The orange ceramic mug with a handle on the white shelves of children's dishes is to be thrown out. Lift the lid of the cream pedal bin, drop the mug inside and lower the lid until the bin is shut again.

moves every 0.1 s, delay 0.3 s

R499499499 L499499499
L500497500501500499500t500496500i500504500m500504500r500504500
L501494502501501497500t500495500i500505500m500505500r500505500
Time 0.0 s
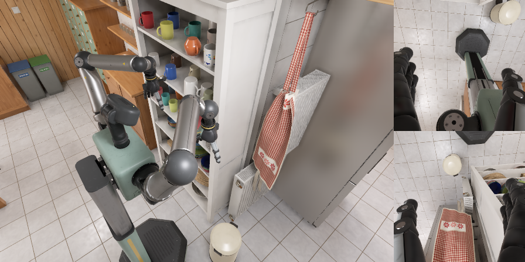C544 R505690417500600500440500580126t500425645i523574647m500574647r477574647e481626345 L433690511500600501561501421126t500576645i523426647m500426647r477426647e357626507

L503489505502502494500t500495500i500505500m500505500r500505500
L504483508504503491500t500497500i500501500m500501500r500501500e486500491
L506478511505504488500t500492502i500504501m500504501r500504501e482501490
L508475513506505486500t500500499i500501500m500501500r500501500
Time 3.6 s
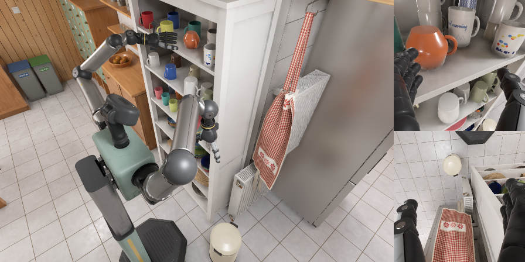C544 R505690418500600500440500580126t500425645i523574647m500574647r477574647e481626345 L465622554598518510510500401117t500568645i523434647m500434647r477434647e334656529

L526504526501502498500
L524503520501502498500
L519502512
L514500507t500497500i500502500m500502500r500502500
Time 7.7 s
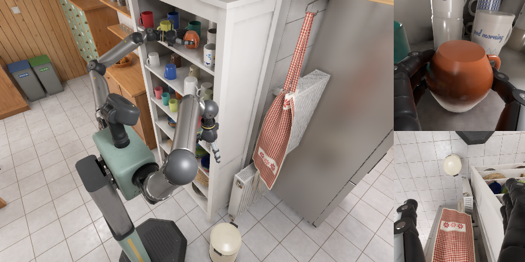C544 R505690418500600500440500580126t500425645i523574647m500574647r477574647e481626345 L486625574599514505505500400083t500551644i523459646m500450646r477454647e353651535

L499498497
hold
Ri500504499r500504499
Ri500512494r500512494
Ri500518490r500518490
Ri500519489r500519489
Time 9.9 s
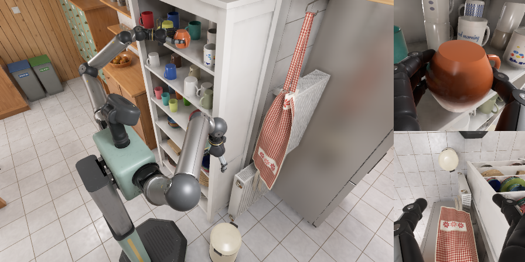C544 R513701408500599511435491576100t500440646i523602629m500558647r477602629e483634330 L471620562599514506506501400083t500551644i523459646m500450646r477454647e342653532

R519525482506498499500e501522479 L486526467497508492500
R518525484506498499500m500502500e500522480 L495535468495510490500
R518524485506497499500e504525481 L499541468494511489500
R516524486506497499500i500502498r500502498e506527483 L502544467494512488500
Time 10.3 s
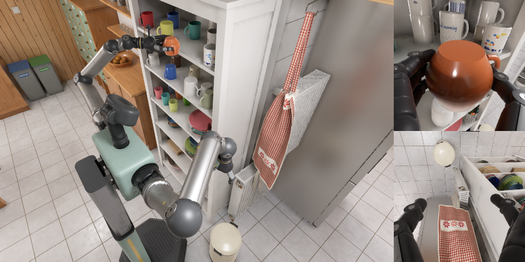C544 R521712399499598522432484572098t500440645i523602630m500556647r477602630e484645318 L458625547600507501501498400083t500551644i523459646m500450646r477454647e330667533

R515523488506498499500e506526486 L505544467493513488500
R515522490505499499500e507524489 L507545467492514490500
R515522492504499499500e507521492 L508545468491514492500e505549496
R514522494504498499500e506518493 L510544469491514495500
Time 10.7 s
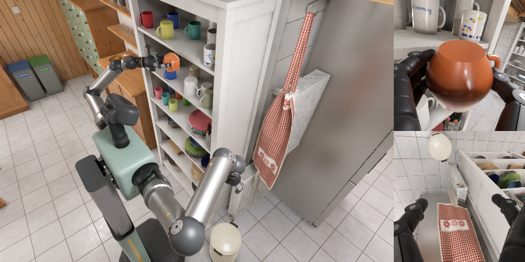C544 R529723394499595531429477567098t500441645i523601631m500557647r477601631e486656310 L459643534598490485484491402083t500551644i523459646m500450646r477454647e329697541

R514523496505498499500 L512544470491514498500
R515524498505498498500 L514543471491513502500
R516525500505498498500e510520498 L516543471491512505500
R516525504504498499500e514521500 L517540472493511508500e507488507
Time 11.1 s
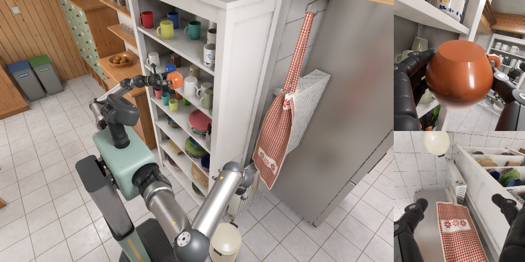C544 R536733391498593538427473563098t500441645i523601631m500557647r477601631e489666306 L463663521592477468463481409083t500551644i523459646m500450646r477454647e331719540

R514526507503499499500e516519503 L517538473494510510500e515496510
R515526511503499498500 L519537473495508513500e524512510
R515526514503498498500 L520539471496508516500e532521511
R514527516503498498500 L520539469498507517500e538524510
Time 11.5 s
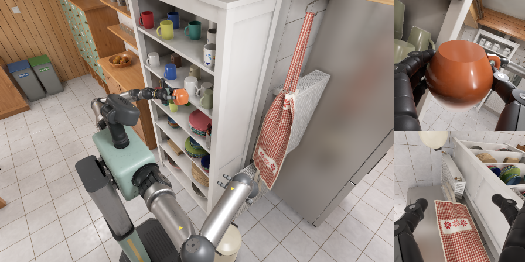C544 R543744393498590544425470559098t500441645i523601631m500557647r477601631e493675304 L471682508587480455451466420083t500551644i523459646m500450646r477454647e333719541

R514527518502499498500 L520540469499506518500e541523509
R513525521501499498500 L520539469500505519500e544518508
R512526522500499498500 L520540470500504519500e546514507
R511525524500500497500e523563524 L519540469501504519500
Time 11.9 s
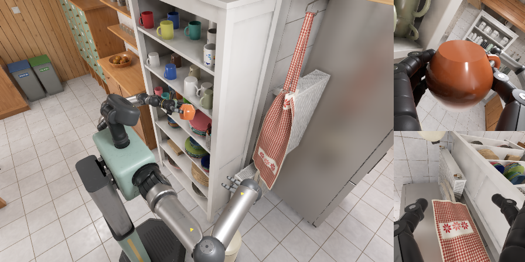C544 R550756400499588548423469555098t500441645i523601631m500557647r477601631e501685307 L480699496585497447452450427083t500551644i523459646m500450646r477454647e346727546

R509524526499500497500e519544526 L519540470502503519500
R508521528497499496500e519529528 L518539470502502518500
R508521529497499496500e519523530 L517540470502502518500
R508521529496500496500e518517530 L516540470502502518500
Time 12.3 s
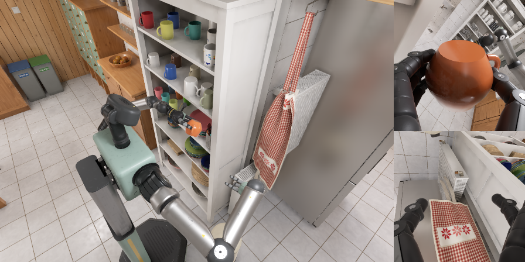C544 R557769411502588548421472554098t500442645i523601631m500557647r477601631e514713317 L491720481578523441466437430083t500551644i523459646m500450646r477454647e372735549

R508522529496500496500e517512530 L517540470502501518500
R508521529496500495500e516509530 L517541470503501517500
R508521527495500494500e516505531 L517540470503501516500
R507519525494500494500e515503531 L516540471503501516500
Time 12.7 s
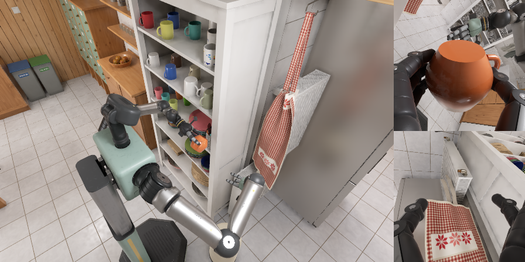C544 R561778423505590544419478555098t500441645i523601631m500557647r477601631e519720327 L498736470569542440480432430083t500551644i523459646m500450646r477454647e388737547

R506516523494501494500e512505529 L516540471503501516500
R505515519495501494500e509508527 L514536474502500514500
R504513516496500495500 L512531477502500512500
R503510512496500496500 L508524483502500510500
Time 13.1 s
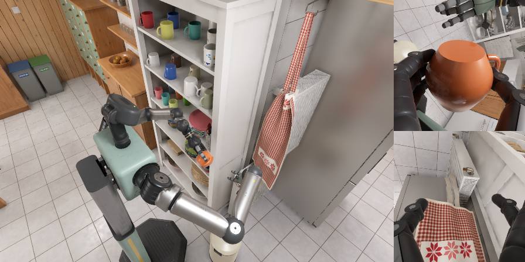C544 R565787434512592536418489556098t500442645i523601631m500557647r477601631e526722339 L507755457555559441496431427083t500551644i523459646m500450646r477454647e409739540

R502507509497500497500 L505516488501500507500
R500504506498500498500 L502508494501500503500
L500501498
hold
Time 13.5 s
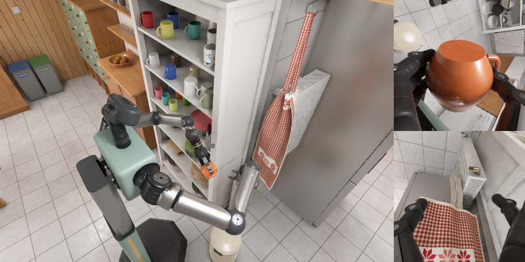C544 R568793441519593530417498556098t500442645i523601631m500557647r477601631e529725349 L512769448543569442508433426083t500551644i523459646m500450646r477454647e424740532

hold
hold
hold
hold
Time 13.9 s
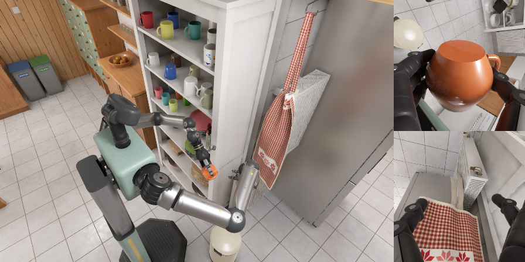C544 R568793442520594529417500556098t500442645i523601631m500557647r477601631e530726351 L513770447542570443509434425083t500551644i523459646m500450646r477454647e426740530

R497498501 L498499502
hold
hold
hold
hold
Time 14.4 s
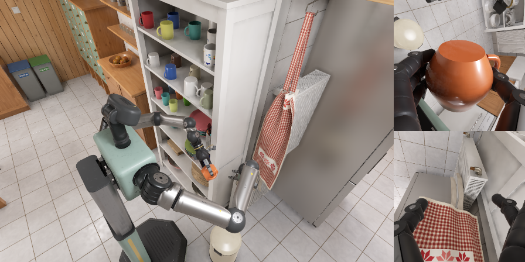C544 R568793442520594529417500556098t500442645i523601631m500557647r477601631e530726351 L513770447542570443509434425083t500551644i523459646m500450646r477454647e426740530

R499501500 L498501500
R499505500e500506502 L498505500e501505500
R498509500e501511502 L498509501e501510500
R498513500e501516502 L498513501e501514500
R498516500e500519502 L499515501e501517500
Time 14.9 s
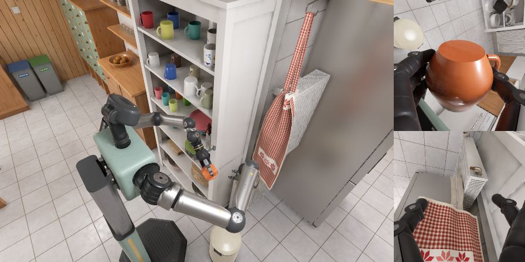C544 R568795442520594529417500556098t500442645i523601631m500557647r477601631e530727351 L513772447542570443509434425083t500551644i523459646m500450646r477454647e426741530

R498520500e500521502 L498519500e501520499
R499523500e500522502 L498523500e500522499
R499523500e500522502 L498523500e500522499
R498522500e500523502 L498522500e500522499
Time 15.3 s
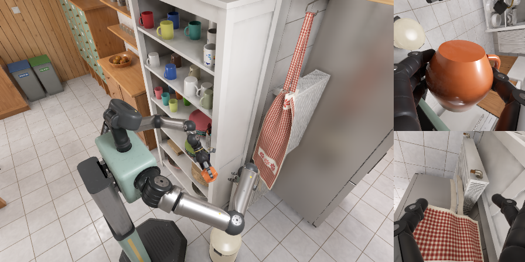C544 R568802442520594529417500556098t500442645i523601631m500557647r477601631e530735351 L513779447542570443509434425083t500551644i523459646m500450646r477454647e426748530

R498519500e500522502 L498520500e501520500
R498520500e500522502 L498520500e501520500
R499519500e501521502 L498519501e501520500
R499521500e500522502 L498520501e501522499
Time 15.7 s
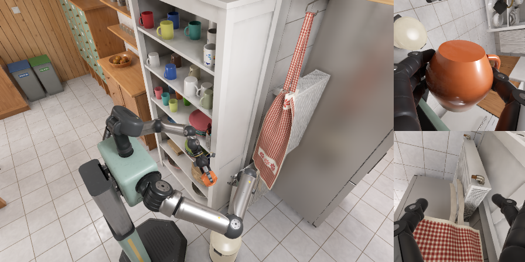C544 R568812442519594529417500556098t500442645i523601631m500557647r477601631e529742351 L513789447542570443509434425083t500551644i523459646m500450646r477454647e425756530

R499519500e500522502 L499519500e501521499
R498518500e500521502 L498518500e502519499
R498519500e501521502 L498519500e501519500
R498519500e501521502 L498519500e501520500
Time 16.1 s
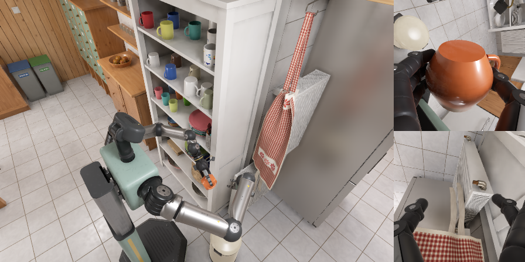C544 R568821442519594529417500556098t500442645i523601631m500557647r477601631e529751351 L513798447542570443509434425083t500551644i523459646m500450646r477454647e425765530

R498520500e501522502 L498520500e501521499
R499521500e500522502 L499520500e501521499
R499520500e500521502 L499519500e501520499
R498518500e500521502 L498518500e501520500
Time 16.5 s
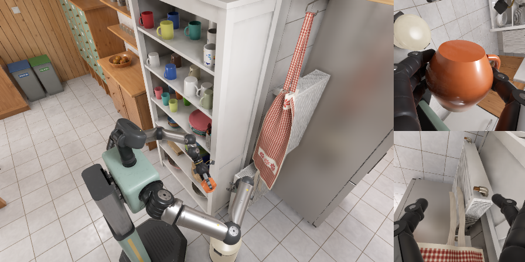C544 R568831442520594529417500556098t500442645i523601631m500557647r477601631e529763351 L513808447542570443509434425083t500551644i523459646m500450646r477454647e425776530

R498519500e501521502 L498519501e501520500
R499520500e501522502 L498520501e501521500
R499520500e500523503 L499520500e501521499
R499519500e500522503 L499519500e501520499
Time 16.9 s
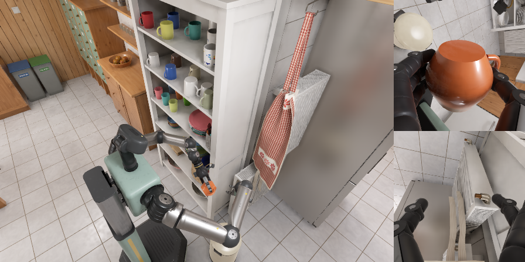C544 R568840442520594529417500556098t500442645i523601631m500557647r477601631e529772351 L513817447542570443509434425083t500551644i523459646m500450646r477454647e425786530

R499519500e501520502 L498518500e501519500
R498520500e501521502 L498520500e500521500
R498519500e500522502 L498519501e501521500
R499519500e500522502 L499519501e501521500
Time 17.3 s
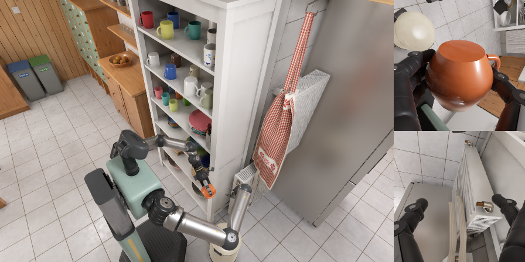C544 R568848442519594529417500556098t500442645i523601631m500557647r477601631e529779351 L513825447542570443509434425083t500551644i523459646m500450646r477454647e426792530

R499520500e500522502 L499520500e501521499
R499519500e500521502 L499519500e501520499
R498518501e501520502 L498518500e501519500
R498518501e501521502 L498518500e501520500
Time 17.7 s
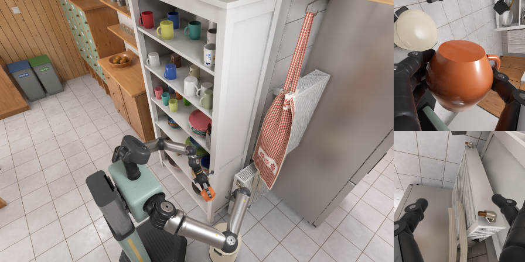C544 R568859442520594529417500556098t500441645i523601631m500557647r477601631e529790351 L513836447542570443509434425083t500551644i523459646m500450646r477454647e426804530

R499517500e501521502 L498517500e502520500
R499514500e501519502 L499513500e502517500
R499510500e501514502 L499510500e502512500
R499506500e500509502 L499506501500500500500e501508500
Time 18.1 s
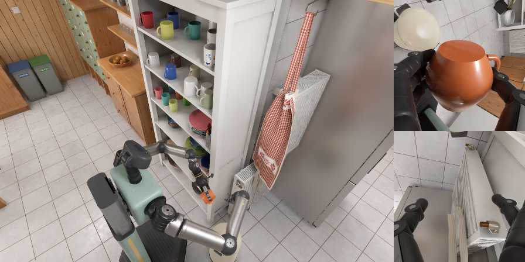C544 R568867442520594529417500556098t500442645i523601631m500557647r477601631e530799351 L513844447542570443509434425083t500551644i523459646m500450646r477454647e426813530

hold
hold
hold
hold
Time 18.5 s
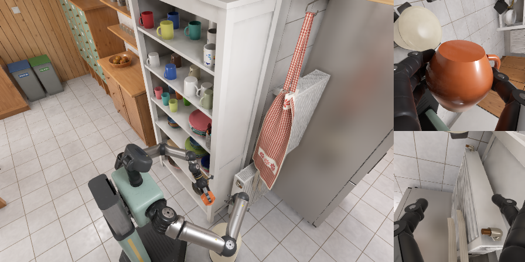C544 R568870442520594529417500556098t500442645i523601631m500557647r477601631e530803351 L513847447542570443509434425083t500551644i523459646m500450646r477454647e426817530

R499500500 L499500500
R498503500e500504502 L498502500e500503500
R498507500e500509502 L498506500e500507500
R499510500e500513502 L499511500e501512500
R499514500e501516502 L499514500e501516500
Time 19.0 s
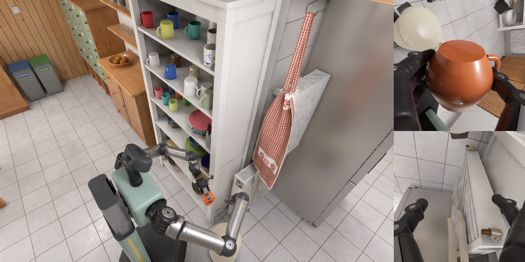C544 R568871442520594529417500556098t500441645i523601631m500557647r477601631e530803351 L513848447542570443509434425083t500551644i523459646m500450646r477454647e426817530

R499518500e501519502 L499517500e501519500
R499521500e500522502 L499520501e500521500
R499524500e499524502 L499524501e499523499
R499524500e499523502 L498525500e498523499
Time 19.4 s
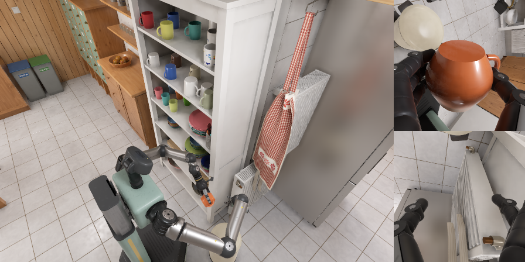C544 R568878442520594529417500556098t500442645i523601631m500557647r477601631e530810351 L513855447542570443509434425083t500551644i523459646m500450646r477454647e426824530

R499520500e500520501 L498520500e499520500
R499517500e501519501 L498517500e501519500
R499519500e500521502 L499519500e501521500
R499521500e500523502 L499521500e500521500
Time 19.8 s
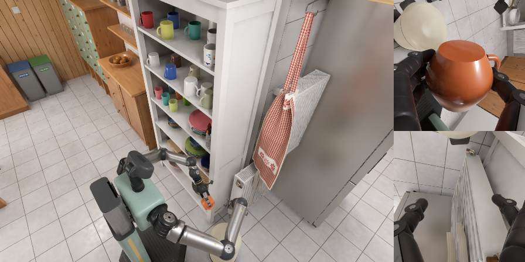C544 R568887442519594529417500556098t500442645i523601631m500557647r477601631e529818352 L513864447542570443509434425083t500551644i523459646m500450646r477454647e426831530

R499520500e500522502 L499519500e500520500
R499517500e500520502 L499517500e501519500
R498518500e500520501 L498518500e500520500
R499519500e500520501 L498519500e500520500
